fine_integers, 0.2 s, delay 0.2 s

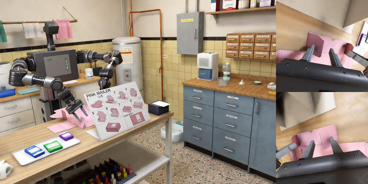R 613 -81 62, 28 39 -88, 0 -91 -41, 50. L 614 79 62, 28 -39 -88, 0 -91 40, 50. Base. Camera 1968 -767 643, -72 64 -28, 68 73 -5
61334,-8106,6188,-26996,801,-3874,4979,61357,7931,6197,27019,813,3835,4971,0,0,0

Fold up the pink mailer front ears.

61414,-6978,4805,-24855,1039,-3235,4968,61421,6763,4814,24879,1060,3150,4966,4,0,-1
